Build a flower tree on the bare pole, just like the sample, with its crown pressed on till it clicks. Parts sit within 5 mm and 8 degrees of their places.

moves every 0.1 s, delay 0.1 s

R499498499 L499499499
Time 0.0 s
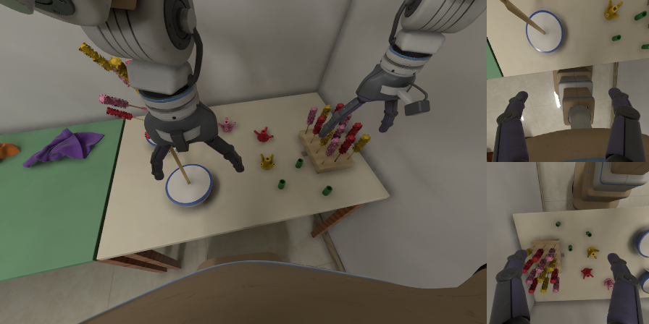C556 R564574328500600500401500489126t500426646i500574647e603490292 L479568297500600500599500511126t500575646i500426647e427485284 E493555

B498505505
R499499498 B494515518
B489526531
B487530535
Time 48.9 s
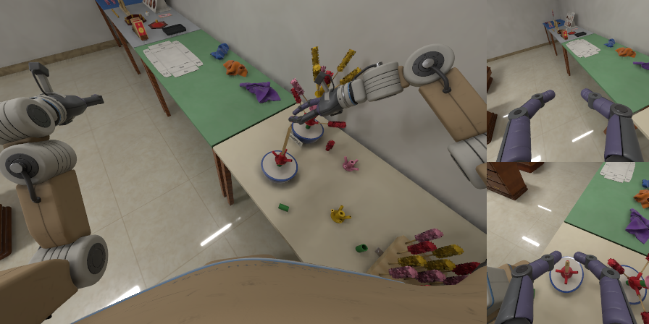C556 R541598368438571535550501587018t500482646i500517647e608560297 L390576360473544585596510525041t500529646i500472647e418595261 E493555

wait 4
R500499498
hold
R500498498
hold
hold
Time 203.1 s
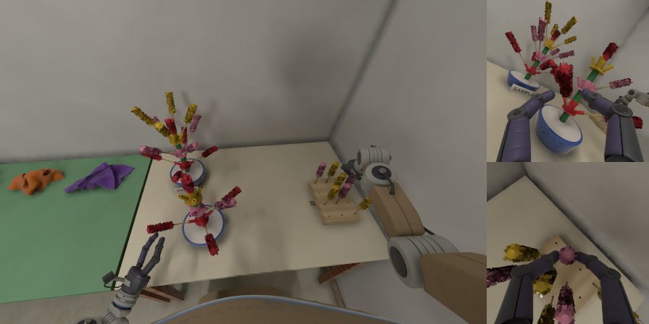C549 R612645365532586539577500436021t500480646i500518647e588595274 L431648303537474589567440455041t500529646i500472646e410604222 E494549

R500486499t500508497
R500482499t500509497i500488496
R501479500
R501479500
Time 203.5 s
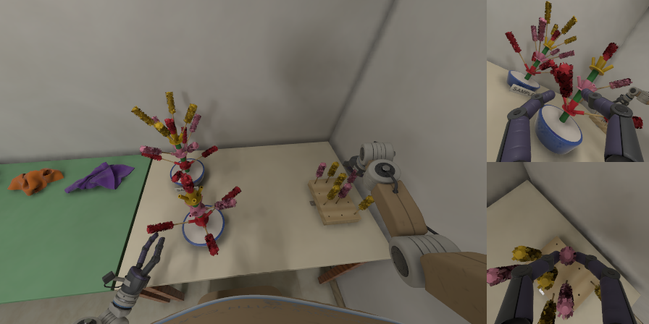C549 R612640365532586539577500436017t500482646i500516646e588595274 L431648303537474589567440455041t500529646i500472646e410604222 E494549

R501482499
R500489499
R500495499
hold
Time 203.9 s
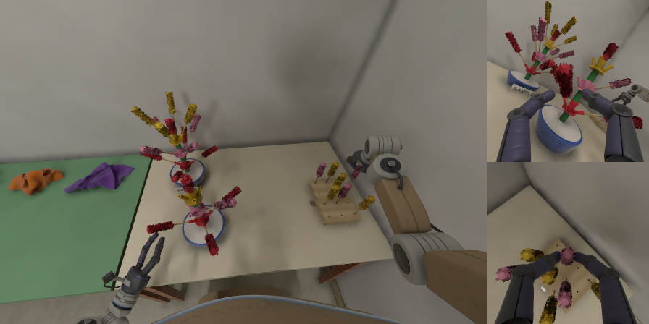C549 R612634365532586539577500436016t500483645i500516646e589594275 L431648303537474589567440455041t500529646i500472646e410604222 E494549

hold
hold
hold
R500497499
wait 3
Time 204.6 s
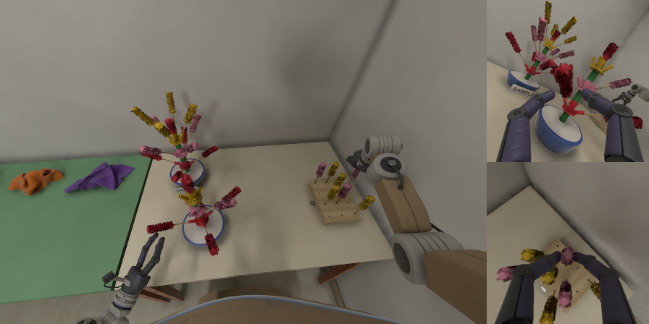C549 R612634365532586539577500436015t500484645i500515646e589594275 L431648303537474589567440455041t500529646i500472646e410604222 E494549

R494498509 L499491490502502501500
R489494517501498499500 L498481481504504503500
R486480509503494497500 L498472477506506506500
R484465497505489494500 L500465479507507508500
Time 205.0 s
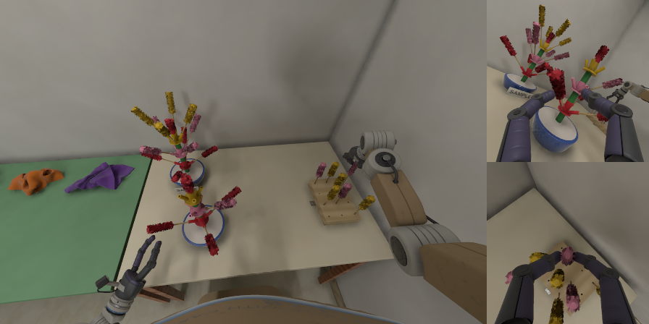C549 R609632369532586540578500438015t500484645i500515646e588592278 L430643298541472587567444451041t500529646i500472646e408603217 E494549

R484455487506485493500 L505460493508509511500
R484455484506484493500 L509459511507510513500
R480457485506484493500 L511459526506511515500
R473462487506484493500 L511463534505511515500e480494513
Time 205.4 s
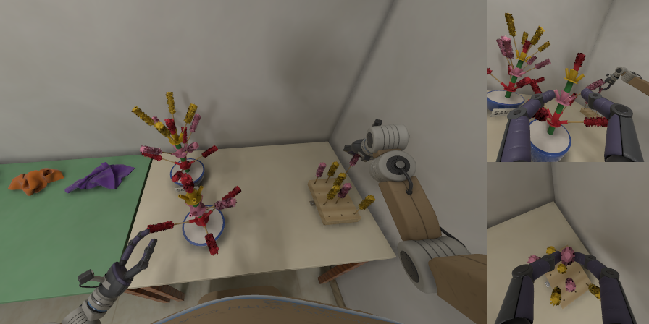C549 R602614365531578554590496456015t500484645i500515646e592595273 L433627299556472578567461437041t500529646i500472646e401598207 E494549

R464468488506483495500e494507491 L512464538504510515500e479496522
R457475489505484496500e488507494 L512465538504509514500
R452481491504485497500e487505498 L512464538504509514500
R449486493503485498500e488503502 L513464539504510515500
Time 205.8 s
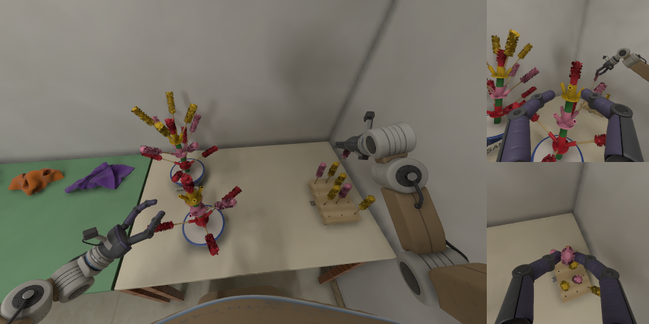C549 R586601361522571567597491477014t500484645i500515646e591597268 L439612315572482567564480426041t500529646i500472646e394596214 E494549

R449490495502486499500e487502504 L513465538504510515500
R448491494502486500500e486501506 L513464540504509515500
R449491495502486500500 L516466538504509514500
R449490495503486499500 L520468537504510514500
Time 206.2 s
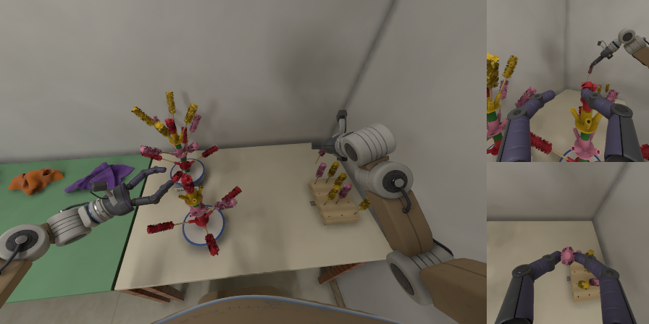C549 R564598359509569572599489497014t500484645i500515646e587598270 L445598331583495555555498417041t500529646i500472646e387592233 E494549

R449490494503486499500 L526473536506510515500
R449491494502485499500 L534480534507510515500
R449491495502485500500 L542490528508509513500
R449491495503486500500 L546498523508508510500
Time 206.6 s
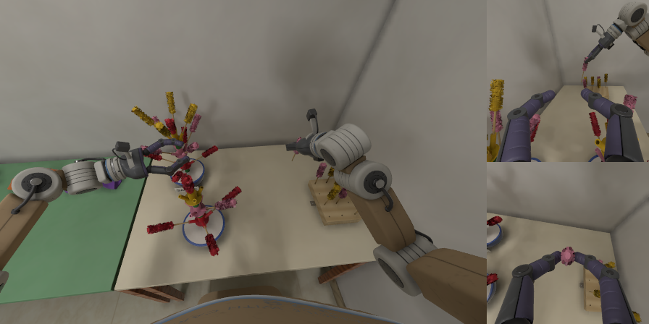C549 R542594357496566575598487517014t500484645i500515646e582597274 L458589346590508542541516410041t500529646i500472646e387584258 E494549

R448490494503486499500 L549505518509508508500
R449490494502486499500 L550510514509507508500
R452491495502487500500 L547511511508506507500
R456492495502488500500 L543510510507505506500
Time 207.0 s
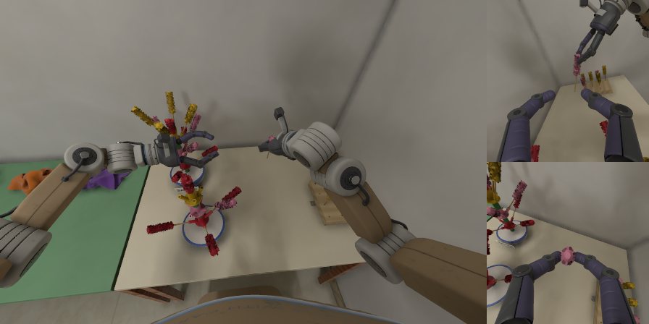C549 R519590356482564575592485535014t500484645i500515646e573595278 L478593353593514533527531409041t500529646i500472646e398579274 E494549

R464493495502489500500 L536508508506504505500
R472494496501492500500 L528506506505503504500
R485496497501496500500 L515503502
R494498498501498500500
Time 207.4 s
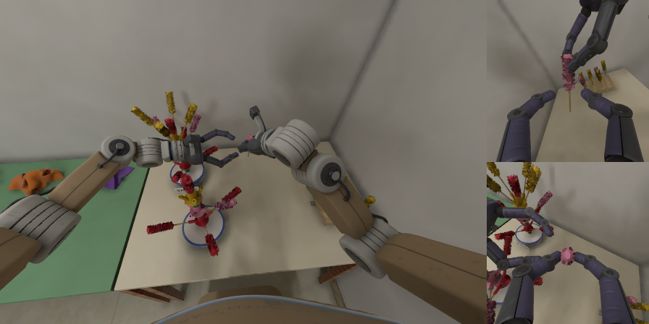C549 R505588354472562573587483547014t500484645i500515646e565594280 L492596356594517528520540411041t500529646i500472646e409575283 E494549

L500499498500500500500
Rt500507498i500489496 L500498498
hold
hold
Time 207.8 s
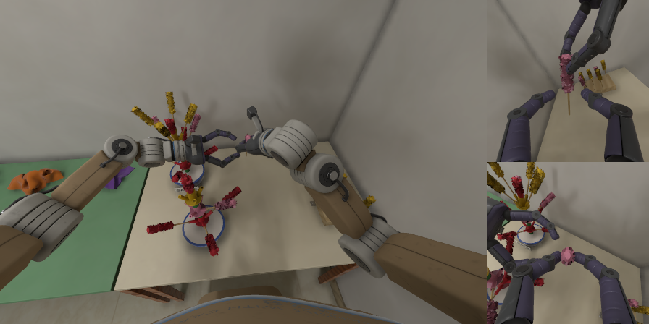C549 R504588354472562573586483548014t500484645i500515646e564594281 L492597357594517528520540411041t500529646i500472646e410575284 E494549

hold
R502499499 L501498498
hold
L501498498
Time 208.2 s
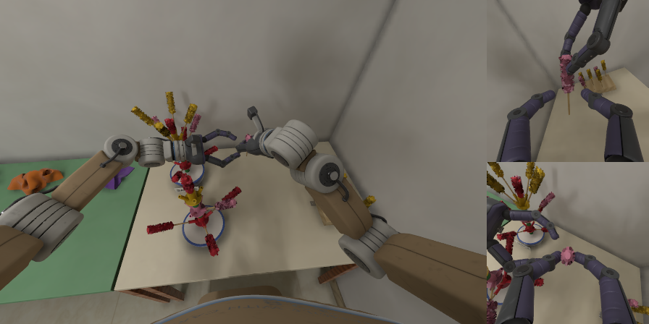C549 R505588354472562573586483548014t500484645i500515646e564594280 L492597357594517528520540411041t500529646i500472646e410575283 E494549

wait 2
L511500501t500498500i500502500
L521501505t500495499i500507499
L525502506t500495500i500504500
L521502505501500500500t500496500i500504500
